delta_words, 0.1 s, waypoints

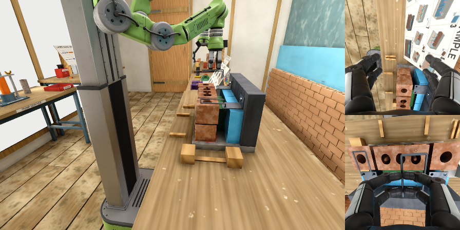R 197 131 820, 0 100 -9, 18 9 98, 0, tips 18 -8 130, 18 7 131, -18 7 131, -18 -8 130. L 205 117 1197, 0 100 0, 99 0 -13, 98, tips 18 57 146, 18 -57 146, -18 -56 147, -18 57 146. Base. Camera 1167, -1 40 92, 100 3 0

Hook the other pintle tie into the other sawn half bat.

R right 4 down 6 away 25 tipaway 2 tipleft 3t500505497i500490493m500491494r500510494 L near 1 close 1t500500500i500500501m500500500r500500500 B500500500
